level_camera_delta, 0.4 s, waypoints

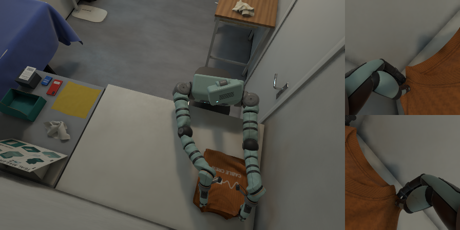R 178 1221 33, -2 99 -15, -18 -15 -97, 0, tips 13 36 103, 18 48 105, 3 46 105. L 377 1220 -30, -4 99 -13, 29 13 95, 1, tips 13 -34 103, 15 -48 104, 3 -48 105. Base. Camera 1315, 1 91 42, 100 -1 0

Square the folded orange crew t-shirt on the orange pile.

R500508499501500500500t503519491i498486494m501495497 L499508498501500501499t502482492i501513494m501506497 B500500500
